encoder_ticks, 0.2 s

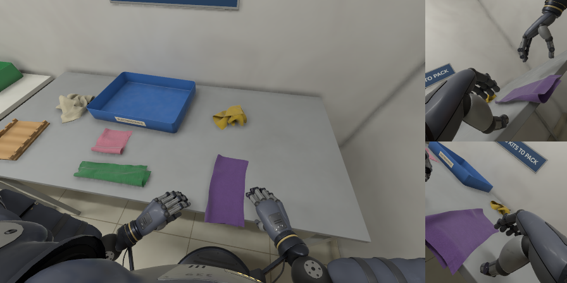R joints 38 55 -110 140 -45 -70 91, 312 -87 79, 42 21 -88, 79 39 47, 73, tips 15 3 125, 21 91 126, 4 92 125, -13 91 122, -27 91 108. L joints 39 65 -125 117 -108 -65 140, 277 144 51, 57 -56 -60, -43 42 -80, 47, tips 15 -16 124, 21 -78 126, 4 -78 125, -13 -78 122, -28 -80 110. Torso joints 788. Base. Head 10 52. Camera 123 13 643, 61 11 -79, 17 -98 0
2476,2669,802,3646,1531,1254,3088,73,15,3,125,21,91,126,4,92,125,-13,91,122,-27,91,108,2486,2790,631,3380,818,1313,3635,47,15,-16,124,21,-78,126,4,-78,125,-13,-78,122,-28,-80,110,788,0,0,2048,2162,2641

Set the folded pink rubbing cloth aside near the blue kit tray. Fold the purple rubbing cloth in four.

2449,2719,759,3613,1339,1330,3184,74,15,1,125,21,91,125,4,91,125,-13,90,122,-27,90,109,2463,2749,632,3336,792,1271,3647,47,15,-16,124,21,-78,126,4,-78,125,-13,-79,122,-28,-80,109,788,0,0,2048,2163,2640
